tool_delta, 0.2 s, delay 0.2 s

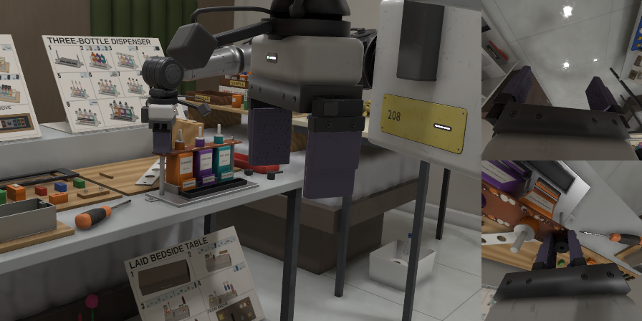R -174 273 1277, 0 100 0, 2 0 -100, 23. L 50 106 444, 0 100 0, -38 0 93, 94. Base. Camera 400, 1 23 97, 100 -4 0

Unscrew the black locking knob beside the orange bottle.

R499499499500500438515 L500501500 B500500500
